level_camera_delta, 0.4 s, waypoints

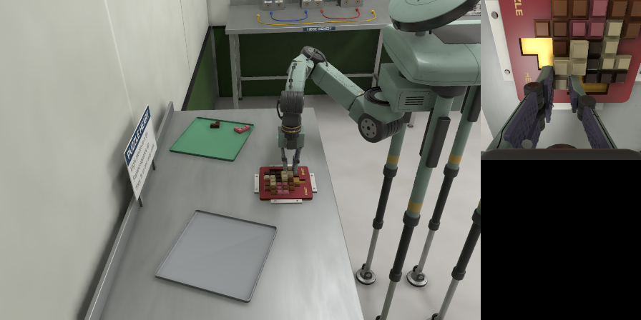R 131 817 1104, 0 100 0, -100 0 4, 18. Base. Camera 1712, -3 58 82, 100 5 0

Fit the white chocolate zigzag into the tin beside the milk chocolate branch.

R500510500500500500497
